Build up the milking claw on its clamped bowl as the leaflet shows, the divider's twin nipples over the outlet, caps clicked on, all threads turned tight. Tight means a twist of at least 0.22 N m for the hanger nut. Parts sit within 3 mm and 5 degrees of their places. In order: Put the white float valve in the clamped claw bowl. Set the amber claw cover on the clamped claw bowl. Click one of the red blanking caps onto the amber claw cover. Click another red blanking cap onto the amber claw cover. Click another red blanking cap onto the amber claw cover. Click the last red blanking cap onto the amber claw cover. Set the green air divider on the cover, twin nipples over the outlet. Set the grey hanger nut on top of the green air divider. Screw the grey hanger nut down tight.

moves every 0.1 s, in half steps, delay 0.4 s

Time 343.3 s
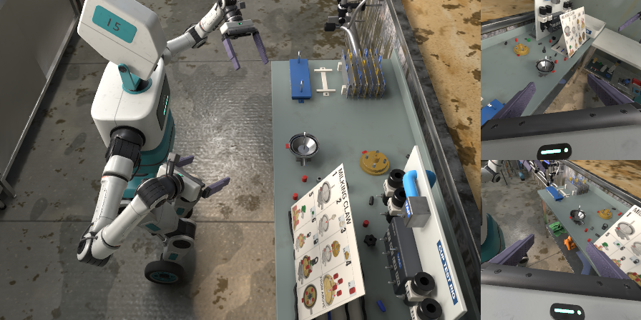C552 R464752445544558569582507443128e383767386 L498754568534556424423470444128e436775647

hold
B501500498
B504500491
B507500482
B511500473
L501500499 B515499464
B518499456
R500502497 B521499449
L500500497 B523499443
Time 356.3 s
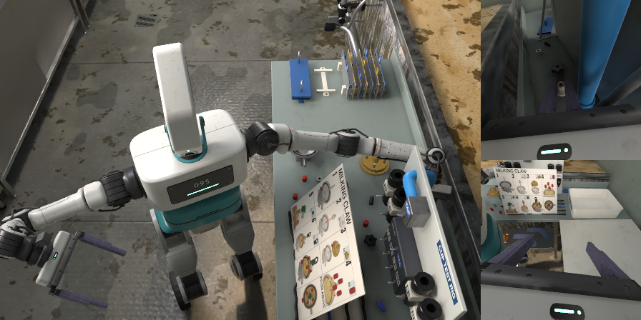C552 R407752358581558489482507402128e320767408 L638819420479552417403500524017e578777488

L515456519500488500500
L517454523499488501500
L517446537499488501500
L515442552500490500500
L507440563
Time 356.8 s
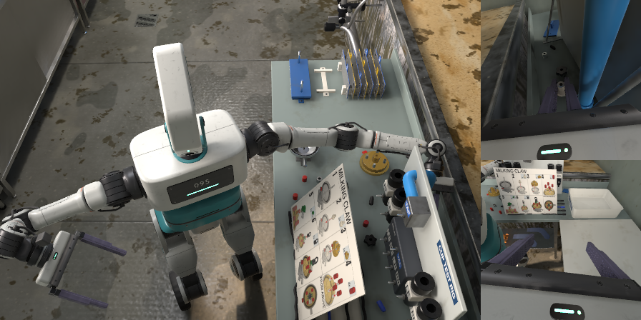C552 R407752358581558489482507402128e320767408 L640813422484552416402500519017e577775494

L498440571
L485442579500508500500
L476446586500514500500
L470446589501518501500
L469450585501518501500
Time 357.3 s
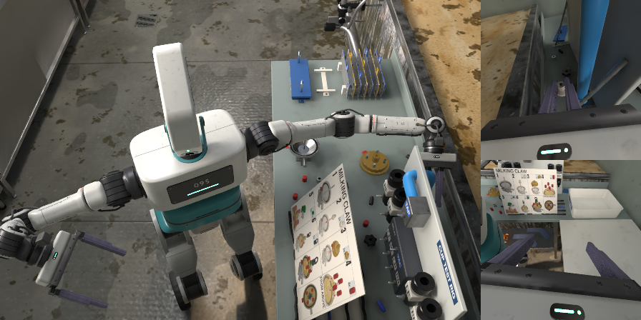C552 R407752358581558489482507402128e320767408 L644796436492552415401500510017e576770503

L472464561500512500500
L475482537501506501500
L477490525501504501500e491508519
L480488522500504500500e484500526
L480486522e487496529
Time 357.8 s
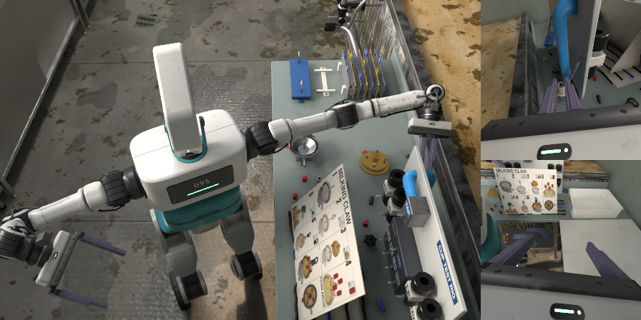C552 R407752358581558489482507402128e320767408 L638781458482552417402500522017e577760505

L480486522500502500500e489494527
L473490518e475510539
L459496509500496500500
L448500504500492500500
L445500498499490501500
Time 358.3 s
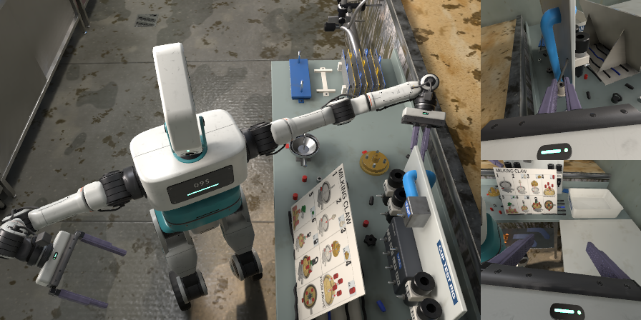C552 R407752358581558489482507402128e320767408 L632778465479553418403500524017e574760510

L449504494499490501500
L457506491499492501500
L474504493
hold
hold
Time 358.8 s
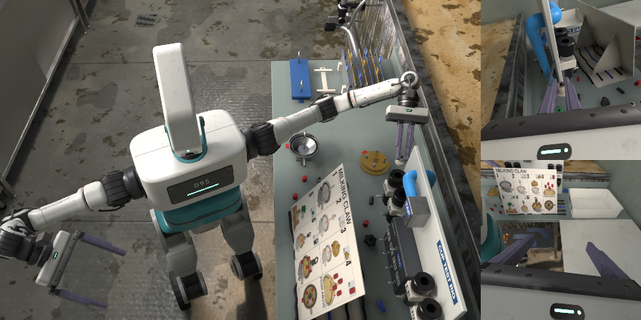C552 R407752358581558489482507402128e320767408 L621776467484554417402500519017e563771524

hold
B499500500
B495500496
L500500500 B488500490
B480500482
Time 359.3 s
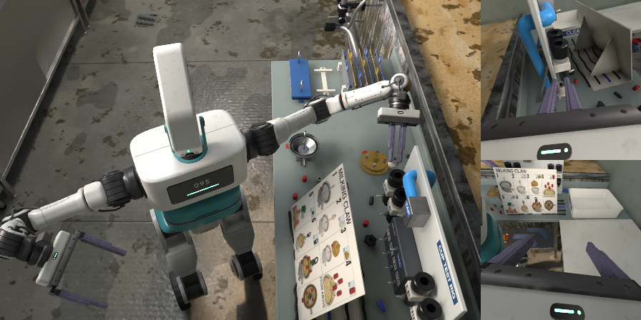C552 R407752358581558489482507402128e320767408 L615777466487553416401500516017e558776528

B472501475
B465501468
L500500500 B458501462
R497500503 B451502457
B445503452
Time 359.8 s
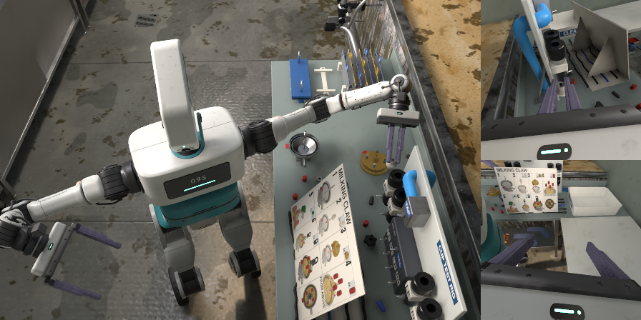C552 R402752363581558486479507403128e317767416 L613777465484553417402500519017e558776529

B441503448
L500500500 B437503444
B434503441
B432504439
B431504438
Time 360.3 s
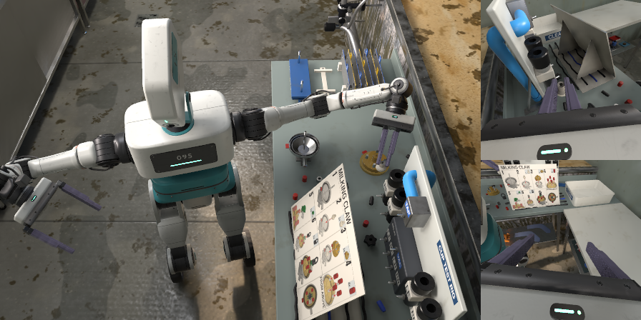C552 R377752399577558473462507408128e304767459 L602777463470553421406500535017e559776534

B431504438
R500500500 B432504439
B434504441
B437504443
B440503446
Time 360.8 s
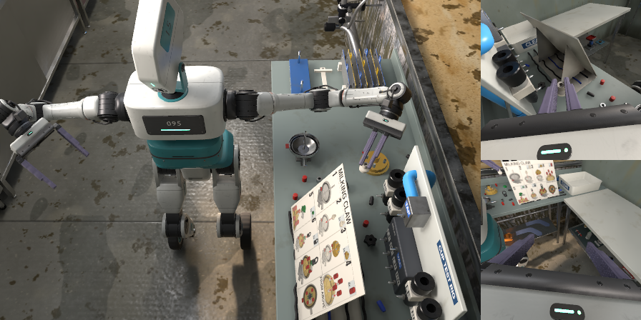C552 R354752453569557456442507419128e296767527 L587777462452553430417500556017e562776542

B445502451
B450502456
B456502461
B463501467
R500500497 B471501474
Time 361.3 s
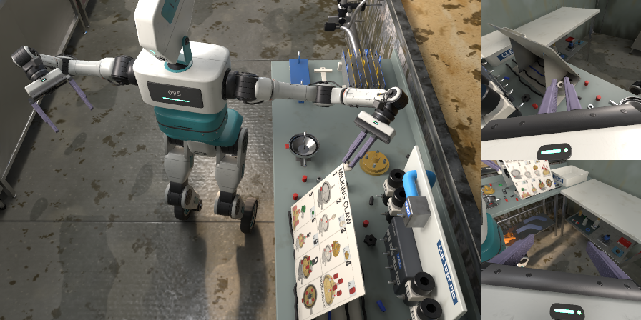C552 R344752507557557441425507434128e304767593 L574777465438553442431500573017e566776548

L500500500 B479500480
R501500496 B486500487
L503502500
B499500505
B501500515
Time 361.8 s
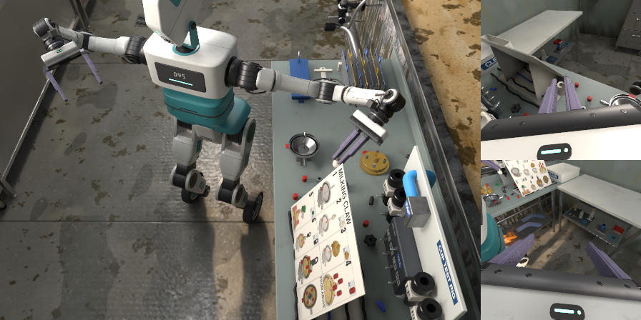C552 R343752540549557434417507444128e317767633 L566777468431553450441500581017e570776552

B500500525
R501500499 L500498503 B500500536
B500500546
L501500501500498500500 B500500554
B499500561
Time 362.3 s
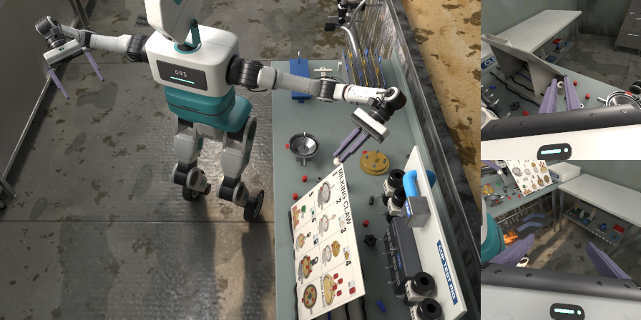C552 R345752540550558435418507443128e318767637 L569777472432553450440500580017e571776555

L501500501 B499500568
L501500501 B500500573
R501500499 B500500576
B500500577
B500500577
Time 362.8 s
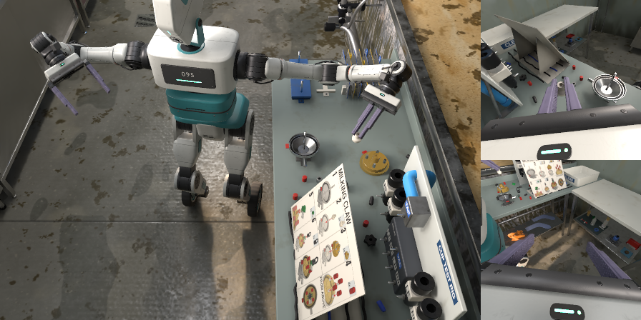C552 R357752520562558447432507427128e312767613 L590777500444553436425500566017e575777579

B500500575
B500500572
B500500567
B500500561
B500500554
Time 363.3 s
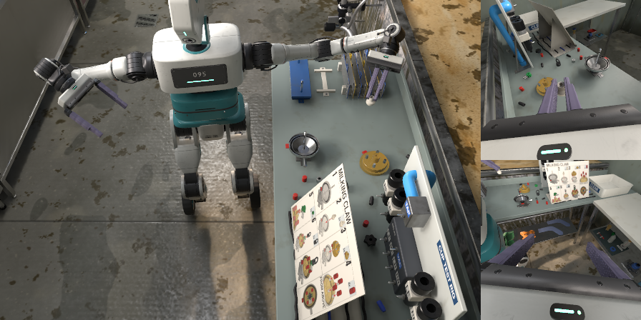C552 R382752498575558467456507411128e311767573 L611777546465553423409500541017e573777617

B500500545
R497500500 L500500497 B500500535
B500500525
B500500514
R499500501 L500500497500502500500
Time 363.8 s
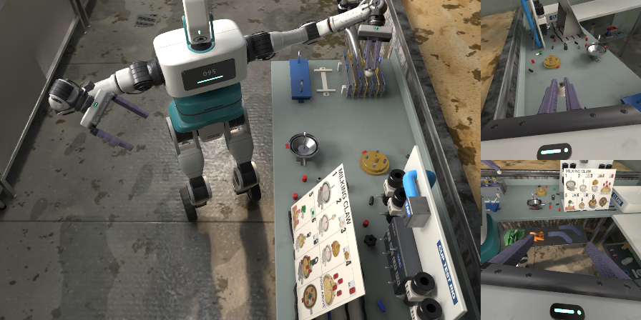C552 R405752485580558486478507403128e319767540 L616777586484553417402500519017e562777647

hold
hold
hold
L491498481500502500500
L480496457501504499500
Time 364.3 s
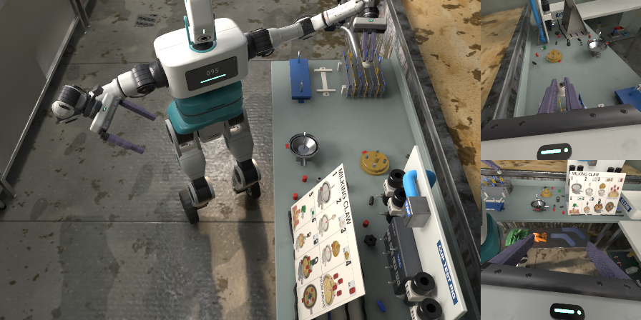C552 R412752483581558491484507401128e324767530 L616777596489553416401500513017e557777656

L467494432503508500500
L456492414503510500500
L447492406500510500500
L442494407500510500500
L439494412500508500500
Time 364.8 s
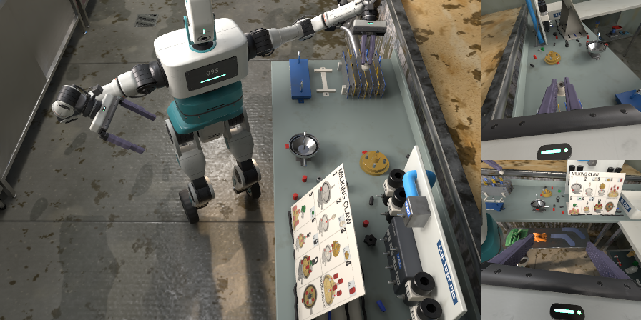C552 R412752483581558491484507401128e323767530 L613777590487554417401500515017e557777656

L436496415500508500500e503500497
L434498421499508501500e504496498
L433500425499508501500e506496497
L431502427497506500500e506494497
L431500427497506500500
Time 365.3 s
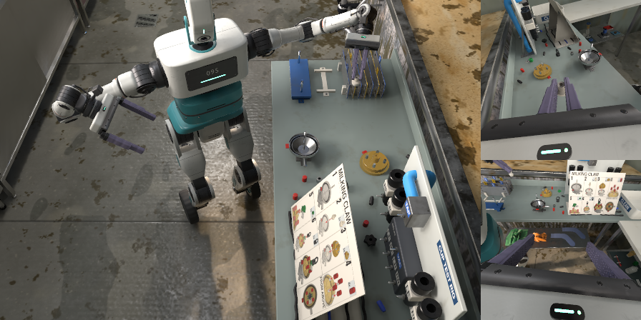C552 R412752483581558491484507401128e324767530 L598775565480556419403500524017e559779654

L429502430
L427502431497504500500
L426504433497506500500
L427504434497506500500
L427504434
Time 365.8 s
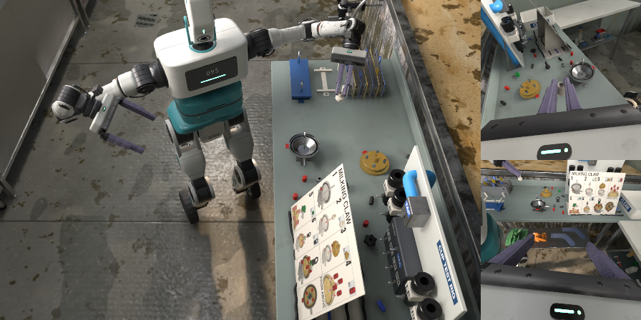C552 R411752483581558491484507401128e324767530 L579775544475555420405500530017e561777653

L427504434499504501500
L429508435497504500500
L438514441497504500500
L457522461
L478528480499502501500
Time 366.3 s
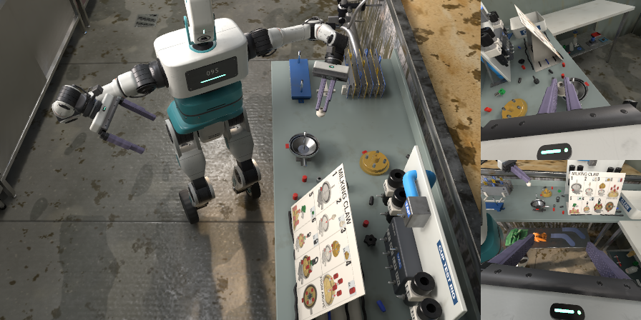C552 R412752483581558491484507401128e324767530 L558776526472554421406501534017e567772648

L491520492
hold
hold
hold
hold
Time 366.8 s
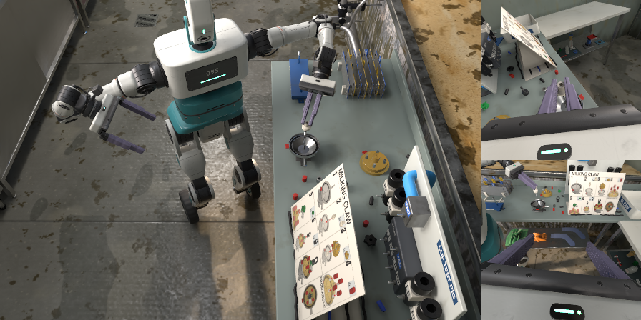C552 R412752483581558491484507401128e324767530 L546782514469552421407500537017e573764641

L501500499
L503500497
hold
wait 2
L497506500
L496514502499500499500
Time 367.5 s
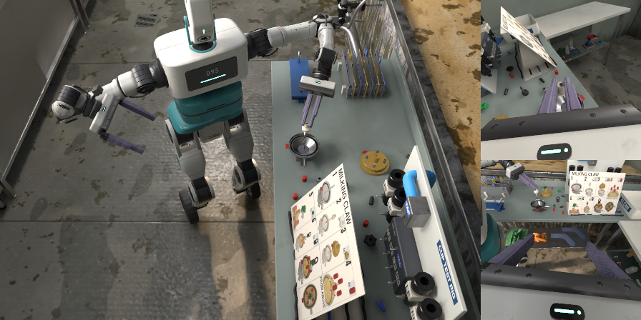C552 R411752483581558491484507401128e324767530 L546782514469552421407500537017e573763640

L499518501
L499522501e494518503
L500538500
L500552500
L500564500
L500568500
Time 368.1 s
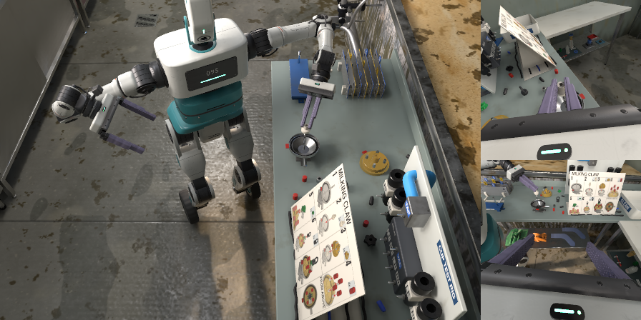C552 R411752483581558491484507401128e324767530 L546785514469552420407501537017e573764641

L501568501e493518505
L501562501
L500546500
L500532500500500500523
hold
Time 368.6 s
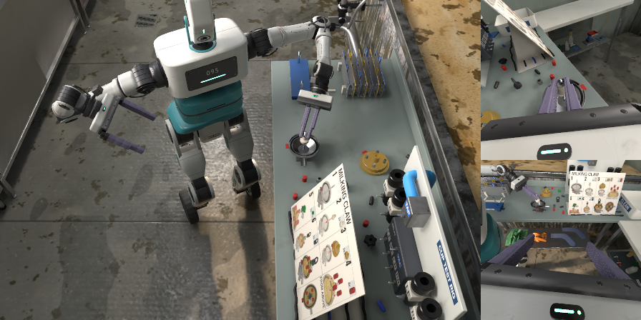C552 R412752483581558491484507401128e323767530 L546799514469552420407501537017e571768643

hold
hold
hold
hold
hold
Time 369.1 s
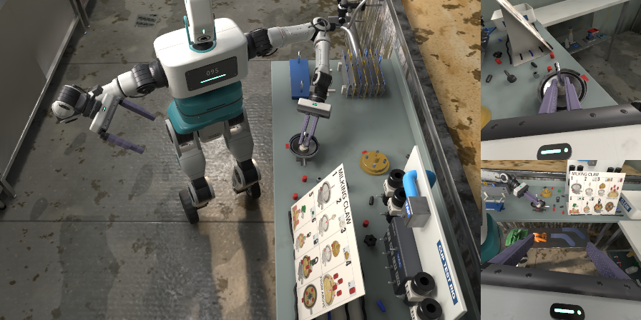C552 R411752483581558491484507401128e324767530 L546810514469551420407501537017e571770643

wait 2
L506488514
L514476526501498501540
L526468531503498500540
L542466525507496498540
L568470502511492497540
L591476480517488496540
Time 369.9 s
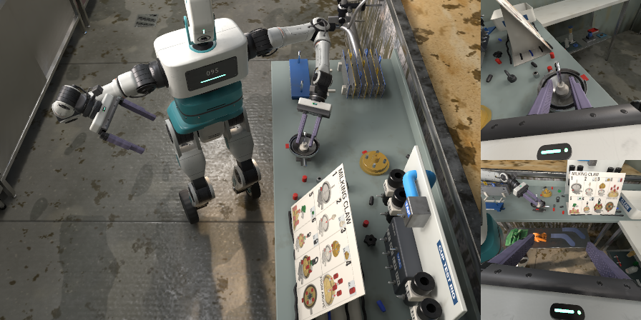C552 R412752483581558491484507401128e324767530 L546810515469552420407501537040e569771644

L603484469520488496540
L606490469518486495540
L606500472520486493540
L608512476520486493527
L607522478518486495500
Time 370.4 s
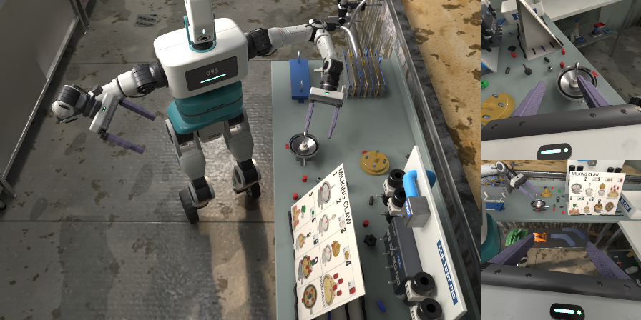C552 R411752483581558491484507401128e323767530 L559802519474557423405500532079e570771644

L607528481517486496500
L604532481517486496500
L597534483517486496500
L576528488513490495500
L552520493508494497500
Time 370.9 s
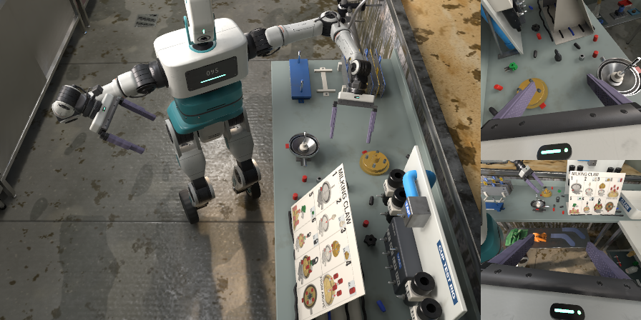C552 R412752483581558491484507401128e324767530 L591802511486573433402499519126e580752628

L530510497504496498500
hold
hold
hold
hold
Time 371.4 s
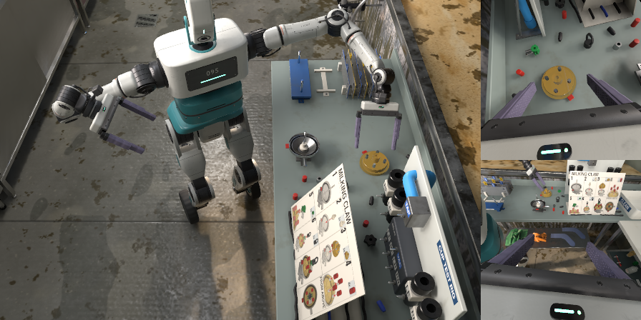C552 R412752483581558491484507401128e324767530 L614810507494582442400499510126e582740610

hold
L499500501
hold
hold
hold
L500512494
